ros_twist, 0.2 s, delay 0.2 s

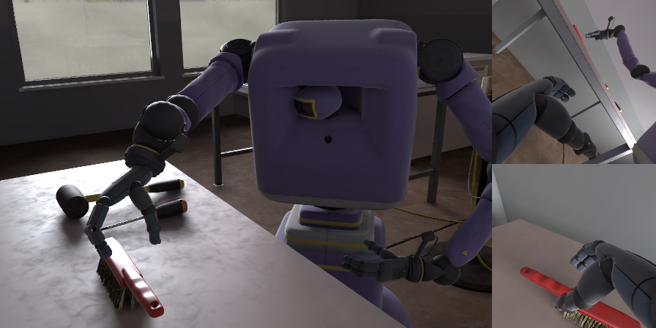R 820 -236 824, 30 30 -91, 71 -71 0, 59, tips 17 3 106, 26 78 107, 7 78 107. L 339 94 588, -41 -90 14, -90 42 9, 83, tips 17 11 104, 26 -92 107, 7 -92 107. Camera 1377 99 1142, -92 -25 -31, -26 97 -2

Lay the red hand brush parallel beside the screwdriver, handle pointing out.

right_twist: {linear: {x: 0.037, y: 0.041, z: -0.114}, angular: {x: 0.02, y: 0.01, z: -0.02}}
right_gripper: {position: 0.038}
right_thumb: {thumb_x: 0.000, thumb_y: 0.025, thumb_z: 0.000}
right_index: {index_x: 0.000, index_y: -0.028, index_z: 0.000}
right_middle: {middle_x: 0.000, middle_y: -0.028, middle_z: 0.000}
left_twist: {linear: {x: 0.000, y: 0.000, z: 0.000}, angular: {x: 0.00, y: 0.00, z: 0.00}}
left_gripper: {position: 0.083}
left_thumb: {thumb_x: 0.000, thumb_y: 0.000, thumb_z: 0.000}
left_index: {index_x: 0.000, index_y: 0.000, index_z: 0.000}
left_middle: {middle_x: 0.000, middle_y: 0.000, middle_z: 0.000}
